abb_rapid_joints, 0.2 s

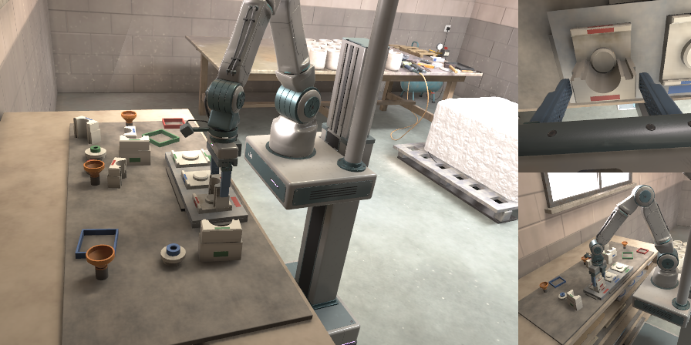R joints -19 19 20 124 -10 39 48, 381 238 93, 0 0 -100, -4 -100 0, 80. Torso joints 528. Base. Camera 698 1131 614, -38 -81 -45, -92 38 10
MoveAbsJ [-19.0,19.1,20.1,123.8,-10.4,38.7,48.4], vmax, fine, tool0;
g_MoveTo 80.1;
Set_torso [528.2];
Set_base [0.0,0.0,0.0];

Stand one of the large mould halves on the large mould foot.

MoveAbsJ [-18.5,17.6,20.6,123.2,-9.4,40.6,47.5], vmax, fine, tool0;
